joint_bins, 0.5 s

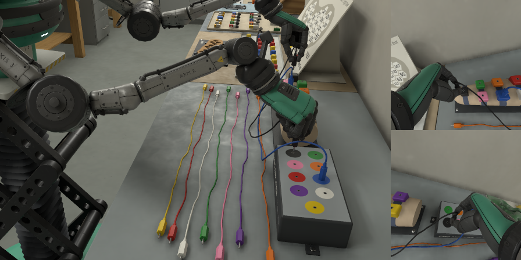R joints 48 11 -33 72 11 -68 52, 673 -104 112, 14 23 -96, 95 -32 6, 0, tips 16 36 124, 16 57 125, 7 45 63, -10 43 55, -22 42 51. L joints 50 13 -3 66 16 -71 21, 694 271 153, 11 -28 -95, -95 -31 -2, 0, tips 15 -37 124, 16 -57 126, 7 -45 62, -10 -43 56, -22 -42 51. Torso joints 309. Base. Camera 555 -814 508, -12 86 -49, 99 14 1

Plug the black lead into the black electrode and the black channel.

128 126 125 125 126 132 130 1 127 121 131 126 134 132 128 128 127 128 128 128 128 128 128 128 126 127 125 126 131 129 0 128 128 128 128 128 128 128 128 128 128 128 128 128 128 128 128 128 128 128
